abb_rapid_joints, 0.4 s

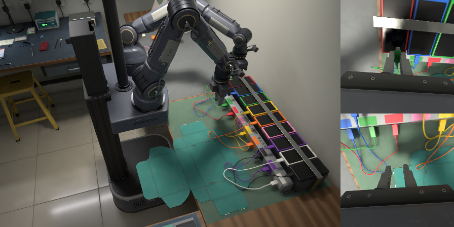R joints -14 21 -21 121 -20 38 10, 375 -250 141, 1 1 -100, 0 -100 -1, 26. L joints -24 68 22 60 -39 72 52, 529 -111 143, 0 0 -100, -1 -100 0, 12. Torso joints 550. Base. Camera -100 -1078 998, 20 68 -71, 96 -29 -2
T_ROB_R: MoveAbsJ [-13.6,20.9,-21.2,121.0,-19.9,38.4,9.5], vmax, fine, tool0;
T_ROB_R: g_MoveTo 25.7;
T_ROB_L: MoveAbsJ [-23.7,68.0,22.2,59.5,-39.3,71.8,52.4], vmax, fine, tool0;
T_ROB_L: g_MoveTo 11.8;
Set_torso [550.4];
Set_base [0.0,0.0,0.0];

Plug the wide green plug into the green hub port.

T_ROB_R: MoveAbsJ [-4.8,7.3,-27.2,130.6,-25.0,37.7,-2.6], vmax, fine, tool0;
T_ROB_L: MoveAbsJ [-34.5,75.4,21.5,52.4,-37.8,72.7,59.9], vmax, fine, tool0;
T_ROB_L: g_MoveTo 0.0;
Set_base [-0.1,0.0,0.0];
